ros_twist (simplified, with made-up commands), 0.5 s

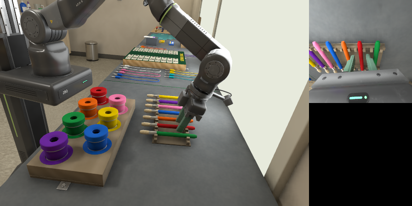R 637 -92 36, -32 7 -94, 25 -96 -15, 34. Camera 693 -635 382, -23 86 -46, 95 30 7

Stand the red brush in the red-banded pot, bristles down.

twist: {linear: {x: 0.000, y: -0.001, z: -0.018}, angular: {x: 0.00, y: 0.00, z: 0.00}}
gripper: {position: 0.000}
